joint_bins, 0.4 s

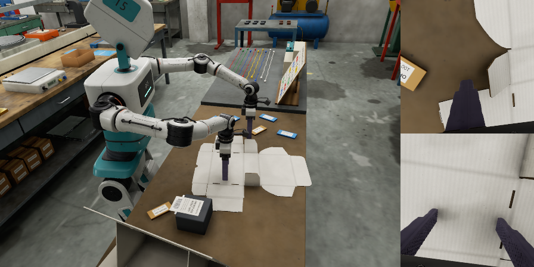R joints 88 20 -108 83 -89 71 -116, 489 -82 824, -1 0 -100, -1 -100 0, 104. L joints 89 22 -110 53 -70 69 -154, 601 176 841, -1 -15 -99, -2 -99 15, 0. Torso joints 372. Base. Camera 539 -1128 1700, -13 83 -54, 99 12 -5

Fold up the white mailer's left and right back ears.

118 124 125 118 123 122 125 207 121 126 137 120 137 125 118 0 129 128 128 128
